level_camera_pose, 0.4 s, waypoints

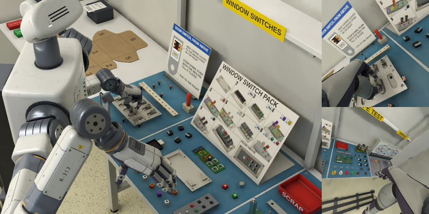R -36 847 783, 0 100 0, 100 0 -5, 96, tips 15 -12 123, 21 106 124, 4 106 125, -13 107 122, -28 104 102. L -112 1348 1663, 4 100 2, -81 5 -59, 8, tips 15 -31 124, 16 -63 125, 7 -44 67, -10 -41 60, -21 -41 54. Base. Camera 1392, 0 63 78, 100 0 0
R491712446500600500600500495096t500500500i500500500m500500500r500500500l500500500 L472837666504600502419505441008t500500500i500500500m500500500r500500500l500500500 B500500500

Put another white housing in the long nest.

L472840665505600502419505441000t500495498i500505498
